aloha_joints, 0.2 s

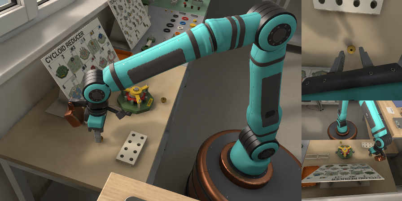R joints -24 16 101 0 64 13, 718 291 772, 0 -1 -100, -20 98 -1, 40. Camera 461 851 1465, 11 -76 -64, -97 -23 10
[-0.419, 0.272, 1.755, -0.008, 1.113, 0.225, 0.36]

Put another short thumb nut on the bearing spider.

[-0.416, 0.274, 1.754, 0.000, 1.113, 0.218, 0.36]
